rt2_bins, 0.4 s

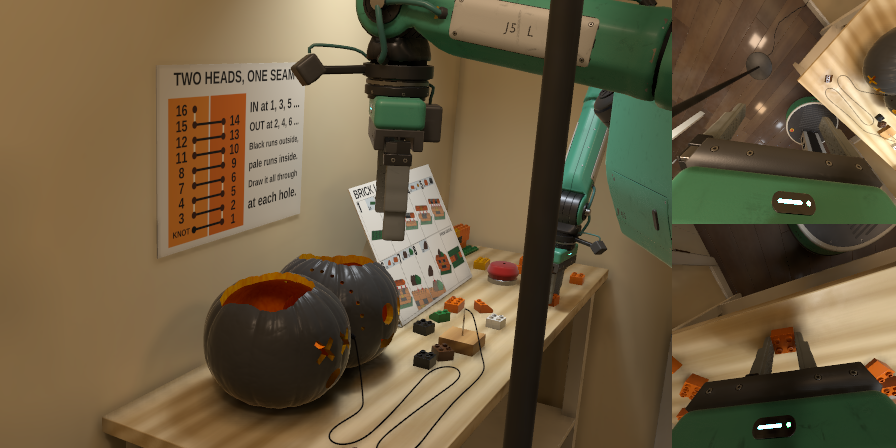R 105 -507 781, 5 -5 -100, 60 80 -1, 30. L 566 418 1164, 0 0 -100, 0 -100 0, 110. Base. Camera 636 1219 1345, -2 -97 -24, -100 1 5

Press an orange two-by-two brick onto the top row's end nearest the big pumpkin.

0 128 128 130 128 128 128 255 128 128 128 128 128 128 0 128 128 128
